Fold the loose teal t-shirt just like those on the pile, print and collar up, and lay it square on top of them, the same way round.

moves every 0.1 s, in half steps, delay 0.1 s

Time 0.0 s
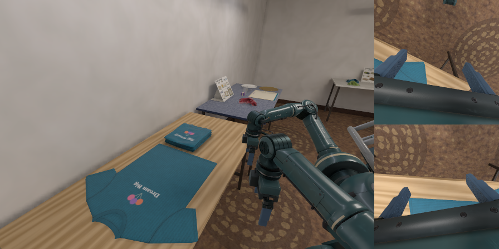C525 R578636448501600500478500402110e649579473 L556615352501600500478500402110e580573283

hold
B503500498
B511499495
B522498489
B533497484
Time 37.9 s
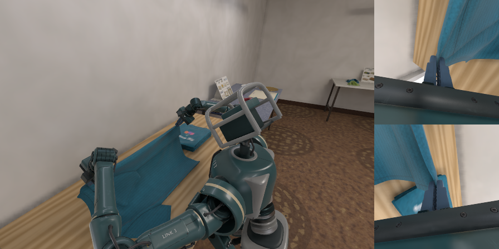C525 R481630527447579531432439540003e580606531 L403630391447579531568561460004e462610310

R472532515498500496500 L470532517498500496500
R468536519497500494500 L468536519497500494500
R466538521497500494500 L468540519497500494500
R466540521497500494500 L466540521496500496500
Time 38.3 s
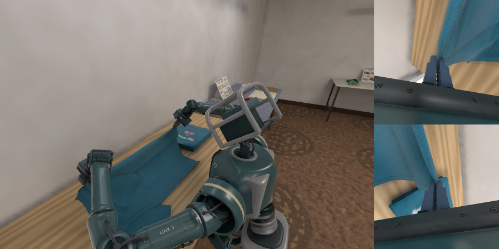C525 R476636530450581529430442541003e575607532 L397636394450582529571558459004e459610314

R468538519497500494500 L466538519496500496500
R470538517496500496500 L468538517497500494500
R470536517496500496500 L470538517497500494500
R470536517497500494500 L470538517496500496500
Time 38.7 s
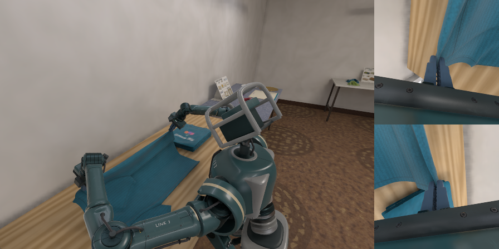C525 R469645534453584527427446542003e568608531 L390645398454584527573554458004e455611321

R470536517497500494500 L470536517496500496500
R472536517498500496500 L472536515496498496500
R472538515498500496500 L472536515498500496500
R472538515498500496500 L472536515498500496500
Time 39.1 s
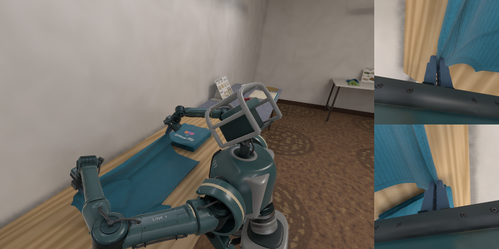C525 R462653538457587525425450544003e561611530 L384653402457587524575550457004e451613328

R472536515498500496500 L472536515498500496500
R474536516496500496500 L474536516496500496500
R474536516 L474536516
R474536516498500496500 L474536516498500498500
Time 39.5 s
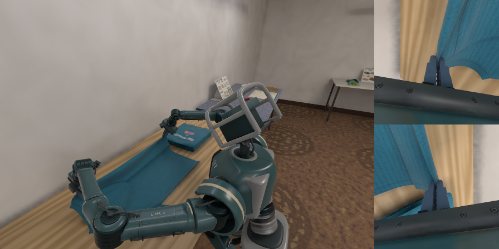C525 R457661542460589523423454544003e554614529 L378661405460589523577546456004e448616336

R475534514498500496500 L475534514498500496500
R477532514498500496500 L477532514496500496500
R479532514498500496500 L479530512496500496500
R481530512498500496500 L481530512
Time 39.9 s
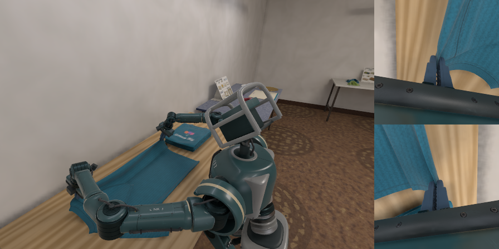C525 R451669545463590521422457545003e546617526 L372669408463590522578543455004e446619344

R481528510498500498500 L481528510498500498500
R481526510498500498500 L481528508498500498500
R483524510 L483526510498500498500
R485524511 L483524510
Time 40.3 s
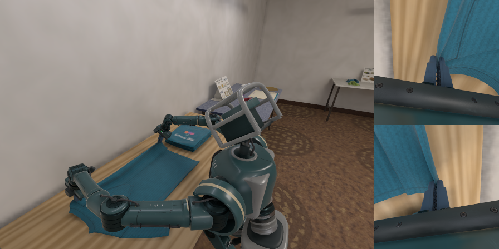C525 R447675547465592520421460546003e540621523 L368675411465591520579540454004e445622352

R485524511500502498500 L485522509
R485524509 L485522509
R485520507 L485522509498498498500
R485518509498500500500 L485520509
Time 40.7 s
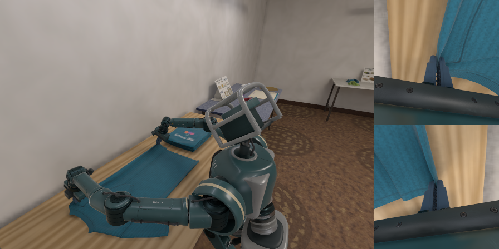C525 R443681549466592520420461546003e534624519 L365681413466592520579540454004e445625359

R487520509498500498500 L487518507498500498500
R489518505 L489518505
R494512503 L494512503
R496508504 L496508502
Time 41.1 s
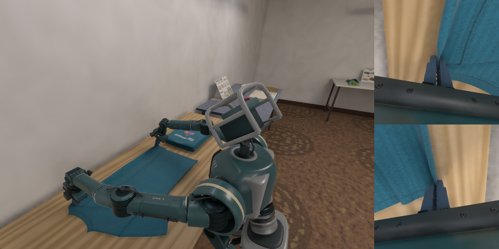C525 R441685551467593519420462547003e529627515 L362685414467593519580538454004e446628369

L498504502
hold
hold
hold
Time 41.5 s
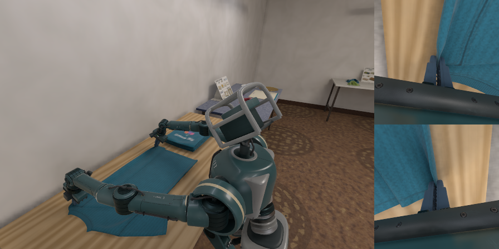C525 R440686551467593519420462546003e528628514 L361686415467593519580538454004e446629371

R500500500
R500500500498500498521 L500500498500500498520
L500498500
R500498500500500500500 L500498500
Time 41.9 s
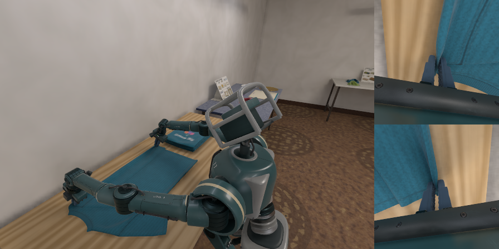C525 R440686551468593518420463547012e528628514 L361686415468593519580537454014e447629371

R500498500
L500498500
R498494500 L498494502
R498488500 L498488502500500502503
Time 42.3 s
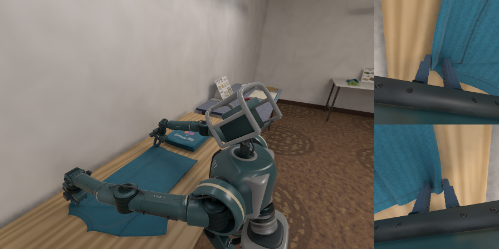C525 R440686551468593519420463547024e528627514 L361685415468593519581537454024e447628372

R496482502 L498482502
R496478502502500502504 L496478500502500502503
R498472500 L498472502
R502468502500500502507 L500468500500500500503
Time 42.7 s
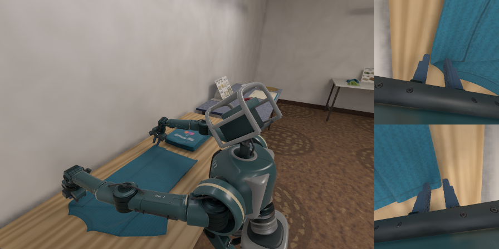C525 R439681551467592519420462546028e527626513 L361681415467592520580539454029e446627372

R504466498498500500500 L504466498
R509466495498500496503 L508466497498500496504
R515462489499500494500 L515462491497500494500
R523458486497500494504 L523458488497500494503
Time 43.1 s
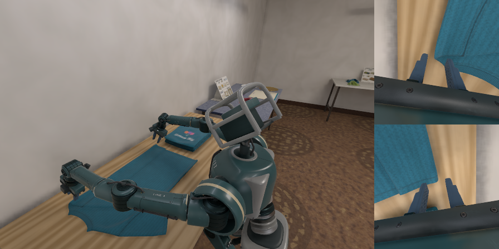C525 R441674551468593519420463547034e528622515 L362674414468593519581537454036e446623370

R530454483497500494500 L530454483497500494500
R532454479497500494500 L534454481497500494500
R526464482496500496500 L530464485496500496500
R519476488496500496500e513480507 L521476490
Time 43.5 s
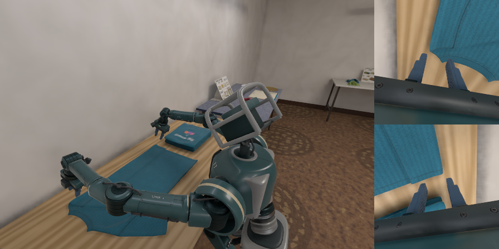C525 R447664547472595517418468548038e534616518 L368664411472595516582532453039e445617361

R511488493e508486503 L511488495
R502496498e500496500 L502498498500500498500
hold
hold
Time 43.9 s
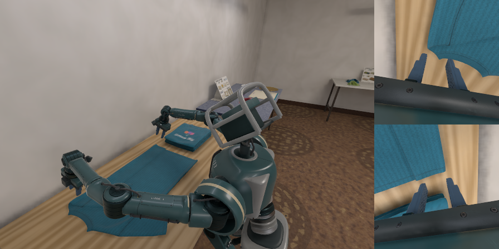C525 R449662546474595515418469548038e536613520 L370662410473595516582531453039e445615357

hold
hold
L500500502
hold
hold
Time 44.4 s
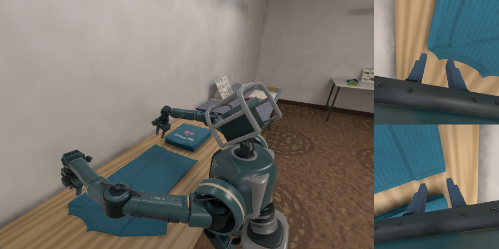C525 R449662546474595515418469548038e536614519 L370662410473595516582531453039e445615358

hold
R515500489 L527500494498500498500
R534500479498500496500 L557500489496500496500e504488440
R549500472497500494500 L582500484497500494500e509486423
R555504467495500493500 L596504481497500492500e511486425
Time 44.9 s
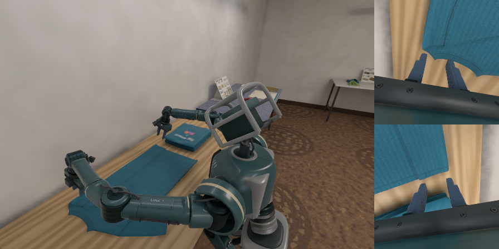C525 R452662544475596515417470548038e540613522 L376662409474596514583529452039e446614351

R557506467495500491500 L600506479495500491500
R557504467495500491500 L600506481495500489500
R555506467495500491500 L598506481495500489500
R555508467495500491500e541494514 L594506481495500489500
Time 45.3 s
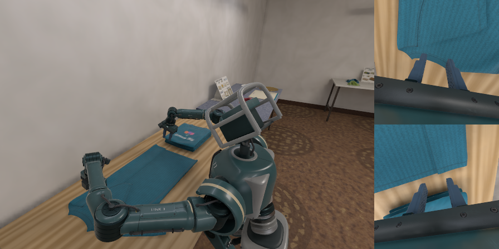C525 R464662536480597512416476549038e550613527 L397663405480597511584523451039e449612336

R553508469495500491500 L592508483495500489500
R551508469495500491500 L590510482495500489500
R551510471495500491500 L586510482495500491500
R549510471495498491500 L584510482495500491500
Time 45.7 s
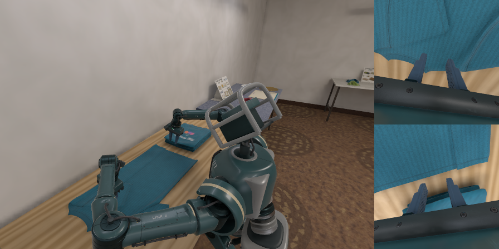C525 R476664529485599509415483550038e559612530 L417664402486599508585516451039e452612327

R547510472495500491500 L580510483495500489500
R545510472495500491500 L576512483495500489500
R545512474495500491500 L574512485495500489500e508500483
R543512474495500491500 L572512485495500491500e507496487
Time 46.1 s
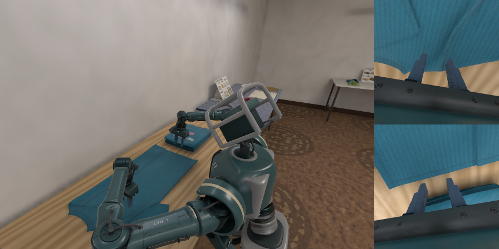C525 R486666523491599505414490550038e565613532 L435667398492600504586509450039e454614322

R540514476497500494500 L568514486497500494500e507498487
R540516476496500496500 L566516486499500494500
R538520476496500496500 L563518488498500496500
R536524477 L559522488498500496500
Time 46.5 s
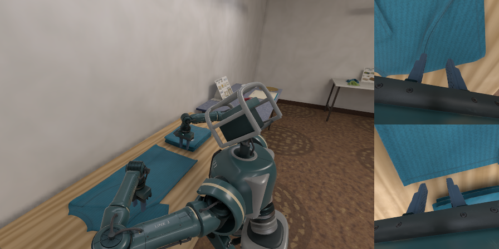C525 R495669518496600502414495550038e571614533 L450669395497600502587504450039e456614319

R534528479498500496500 L555528487
R534528479498500496497 L553530487498500498497
R532530481 L551532489498500498497
R530532483498500498500 L547532490
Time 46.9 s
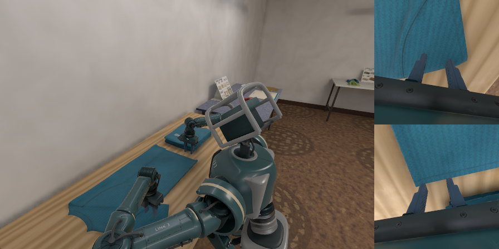C525 R503675513498600501414498550035e576617533 L462675392498600501587502450036e456616317

R521526486 L535526493500500498500
R513518491498500498500 L521516494
L510508497
R502502498
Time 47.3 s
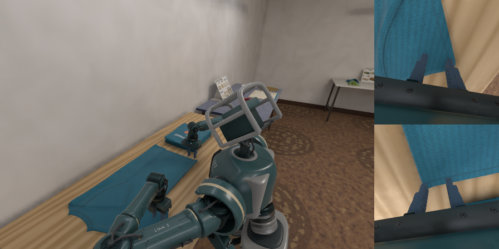C525 R508680510500600500413500550035e579619534 L470681390499600501587501450036e456618317

hold
hold
R502512500 L500512500
R502524502 L502524498
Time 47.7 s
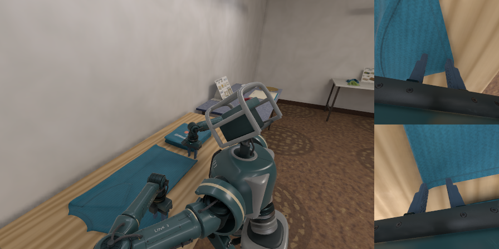C525 R508681510500600500413500550035e579619534 L471681390500600501587501450036e456618317

R504530502e502502500 L502530498
R502530502 L500530498e499504508
R502524500 L500524500
R500516500 L500516500500500500500
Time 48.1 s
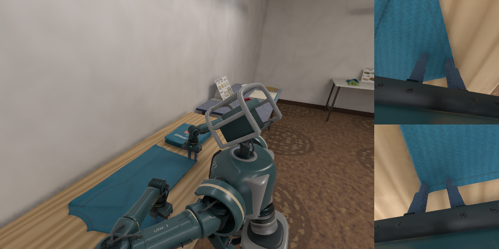C525 R509687510500600500413500550035e579620534 L471688390500600500587500450036e456620317

R500510500 L500510500
R500510500 L500508500
L500506500
hold
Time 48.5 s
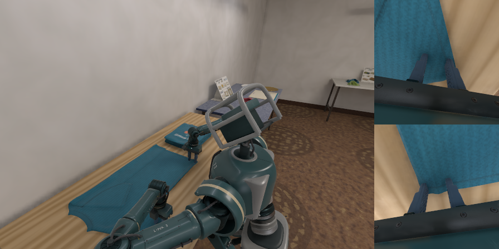C525 R509689510500600500413500550035e579621534 L471689390500600500587500450036e456620318

hold
R500502500500500500493 L500506500500500500493
hold
hold
hold
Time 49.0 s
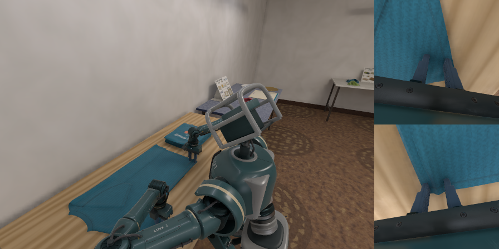C525 R509689510500600500413500550029e579621534 L471689390500600500587500450029e456621318

R500502500500500500493 L500506500500500500493
hold
hold
hold
R500502500500500500492 L500506500500500500492
